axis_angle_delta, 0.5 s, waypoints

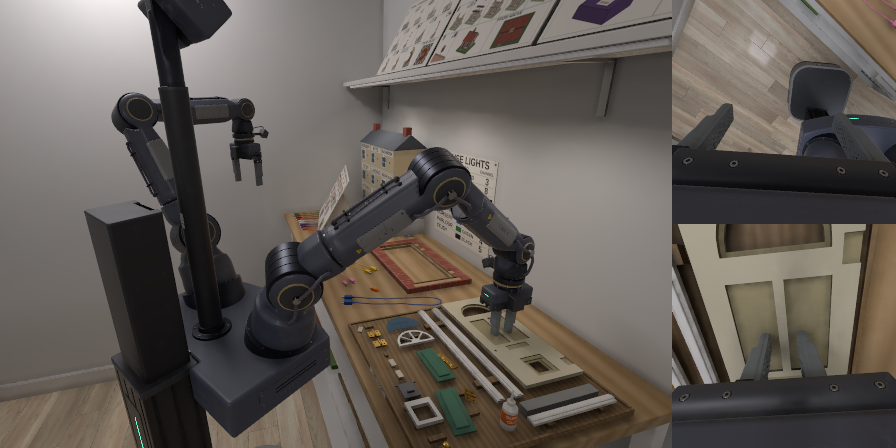R 481 -488 918, 0 0 -100, 84 -54 0, 28. L 322 311 1231, 0 0 -100, 0 -100 0, 110. Base. Camera -361 -717 1471, 69 64 -32, 67 -74 -3

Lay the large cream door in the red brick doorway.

right position: 0.0 0.1 0.0; gripper: 0.0
left position: 0.0 0.0 0.0
base: 0.0 0.0 0.0
